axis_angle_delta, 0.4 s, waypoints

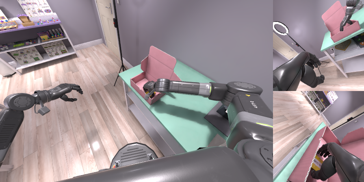R 479 -183 830, 10 -18 -98, 89 46 0, 60, tips 15 9 124, 21 84 126, 4 84 126, -12 85 122, -28 87 109. L 460 284 931, 25 -23 -94, -70 63 -34, 34, tips 15 -22 124, 21 -71 125, 4 -72 125, -12 -72 121, -28 -74 110. Base. Head -10 50. Camera 83 -13 1389, 61 -11 -79, -17 -98 1

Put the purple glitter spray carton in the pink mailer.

right position: -0.6 1.2 10.1; rotation: -0.54 -0.77 -0.34 0.1; gripper: 6.0; thumb: 0.0 -0.1 0.0; middle: 0.0 0.0 0.0; ring: 0.0 0.0 0.0; little: 0.0 0.0 0.0
left position: 0.0 0.0 0.0; rotation: -0.32 -0.95 0.01 0.1; thumb: 0.0 0.0 0.0; index: 0.0 0.0 0.0; middle: 0.0 0.0 0.0; ring: 0.0 0.0 0.0; little: 0.0 0.0 0.0
base: 0.0 0.0 0.0
